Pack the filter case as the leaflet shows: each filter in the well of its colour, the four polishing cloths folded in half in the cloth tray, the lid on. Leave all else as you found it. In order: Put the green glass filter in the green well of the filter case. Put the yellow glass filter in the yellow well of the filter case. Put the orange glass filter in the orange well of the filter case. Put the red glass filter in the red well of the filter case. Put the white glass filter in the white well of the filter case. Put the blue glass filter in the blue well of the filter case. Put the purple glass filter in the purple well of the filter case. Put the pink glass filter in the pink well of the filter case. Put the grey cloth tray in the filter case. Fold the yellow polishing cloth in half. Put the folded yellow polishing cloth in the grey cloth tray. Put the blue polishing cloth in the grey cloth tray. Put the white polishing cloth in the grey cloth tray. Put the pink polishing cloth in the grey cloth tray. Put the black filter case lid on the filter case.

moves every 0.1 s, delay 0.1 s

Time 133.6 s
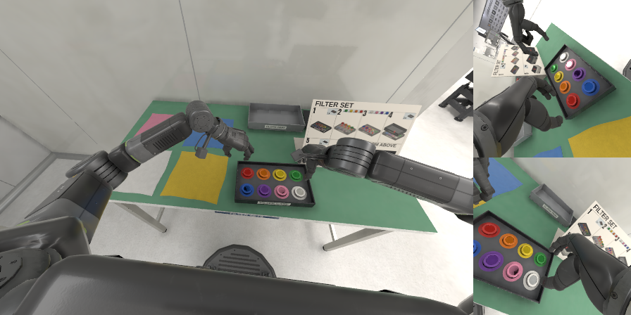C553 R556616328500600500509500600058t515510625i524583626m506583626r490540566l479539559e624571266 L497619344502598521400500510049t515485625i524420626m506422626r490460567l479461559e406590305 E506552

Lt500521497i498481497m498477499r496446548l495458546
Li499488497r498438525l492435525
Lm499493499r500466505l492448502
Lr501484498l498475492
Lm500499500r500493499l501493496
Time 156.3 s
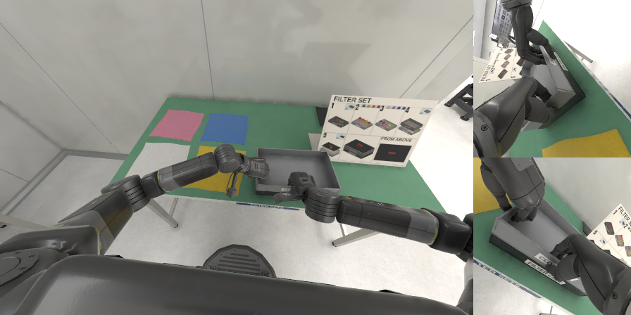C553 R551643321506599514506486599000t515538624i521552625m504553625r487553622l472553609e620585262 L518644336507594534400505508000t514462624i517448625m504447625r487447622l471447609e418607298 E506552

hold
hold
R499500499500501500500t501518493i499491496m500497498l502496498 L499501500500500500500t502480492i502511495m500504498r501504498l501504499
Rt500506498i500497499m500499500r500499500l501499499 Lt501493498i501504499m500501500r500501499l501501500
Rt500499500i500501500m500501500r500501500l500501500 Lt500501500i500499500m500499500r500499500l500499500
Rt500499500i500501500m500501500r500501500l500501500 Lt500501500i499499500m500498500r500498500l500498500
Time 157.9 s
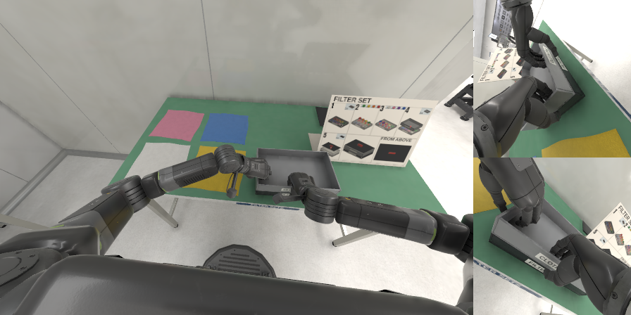C553 R551644321506599514507486599026t515526624i521567625m504567626r487568622l473570609e620586262 L518644336507594535400505508026t515474625i520432625m504432625r487432622l472430610e418607298 E506552

Li501500501
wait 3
R499497500 L499494499
R499494500 L499489499
R499490500 L499481499
R500487499 L499478500
R500484499 L497476501500499500500
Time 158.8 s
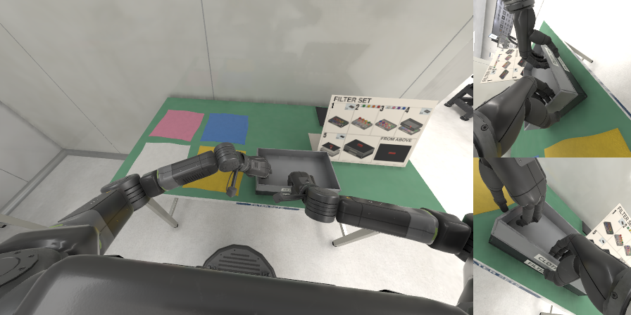C553 R551642321506599514507486599026t515526624i521567625m504567626r487568622l473570609e620585263 L518641336507594535400505508026t515474625i521432626m504432625r487432622l472430610e418606299 E506552

R500483499 L494477502500497500500
R498483500 L485479504500493500500
R497483501 L477480508500488500500
R495482503 L470481511500484500500
R492482505 L468482511500483500500
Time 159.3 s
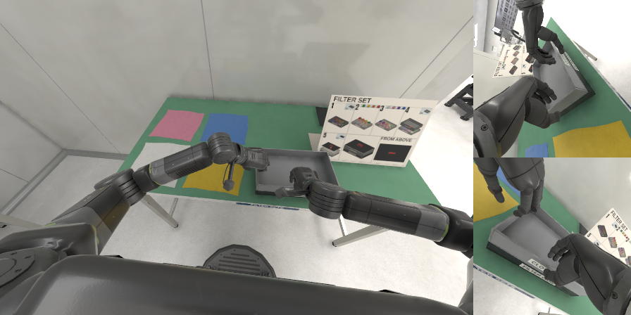C553 R551634321506599514507486599026t515526624i521567625m504567626r487568622l473570609e621583263 L513630338504593535400505498026t515474625i521432626m504432625r487432622l472430610e415603301 E506552

R488481508e493495518 L466485511500483500500
R484480511e489496523 L466489512499483500500
R480483514 L468493512498483499500
R476486516499500500500 L471496511496484497500
R473491517498500501500 L473499510496484496500
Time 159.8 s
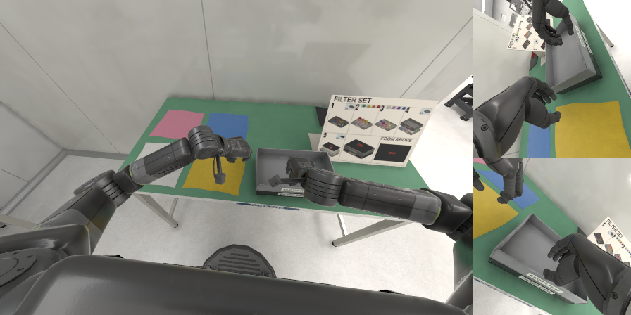C553 R545625326506599514507486599026t515526624i521567625m504567626r487568622l473570609e617581272 L497623344495594534405506469026t515474625i521432626m504432625r487432622l472430610e406601297 E506552

R472495517498500501500 L472501510496484496500
R472499516498500501500 L472503510496484497500
R472500516498500501500 L471504510495484497500
R472500515498500501500e474503522 L471504510495484497500
R472501515498500501500e474502521 L472504510496484496500
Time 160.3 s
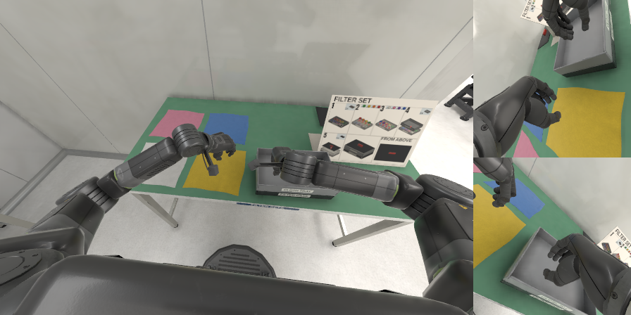C553 R531623334504599510507490599026t515526624i521567625m504567626r487568622l473570609e604585285 L483624349493597524418508444026t515474625i521432626m504432625r487432622l472430610e399601292 E506552

R472501515498500501500e473502520 L472504510496483496500
R472502516498500501500e473503518 L472504509496483496500
R472501516e473502517 L471503510496484496500
R472501515498500501500 L471503509496484497500
R472501515 L472504510495484497500
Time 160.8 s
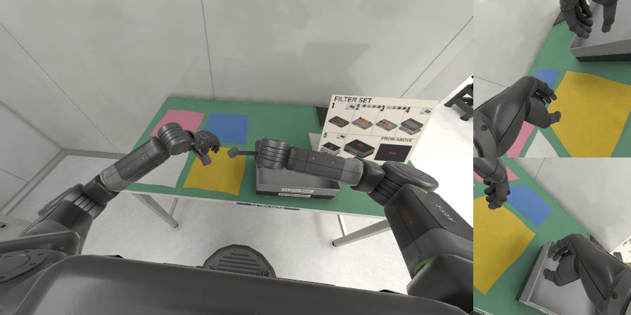C553 R517624342503600506507494600026t515526624i521567625m504567626r487568622l473570609e591585295 L469627354494599515438508422026t515474625i521432626m504432625r487432622l472430610e393601286 E506552

R473500515498500501500 L473503510495484497500
R476500514499500501500 L472504510496484496500
R479500512499500502500 L472503509496484496500
R483500509 L475503508496486497500
R486500507499500501500 L480502506497488498500
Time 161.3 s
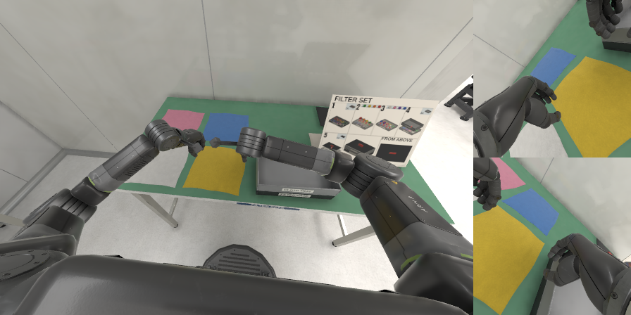C553 R504625350501600502507497600026t515526624i521567625m504567626r487568622l473570609e578586300 L455629359498600506462504408026t515474625i521432626m504432625r487432622l472430610e389600282 E506552

R491500505 L487501504498491499500
R495500503 L491500503499494499500
R498499500
hold
L501499498
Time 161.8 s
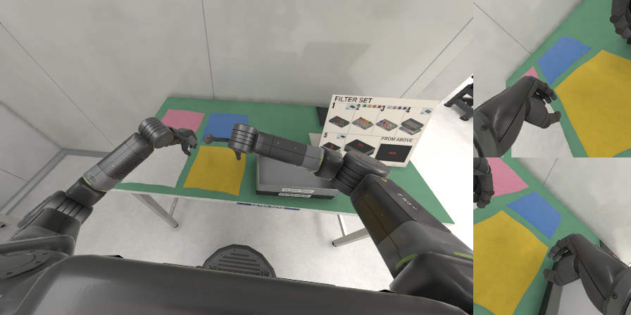C553 R499626352500600501507499600026t515526624i521567625m504567626r487568622l473570609e573586302 L448630361501600502475502403026t515474625i521432626m504432625r487432622l472430610e388599281 E506552

R501499499
hold
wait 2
R503499499 L502499499
L503499499
hold
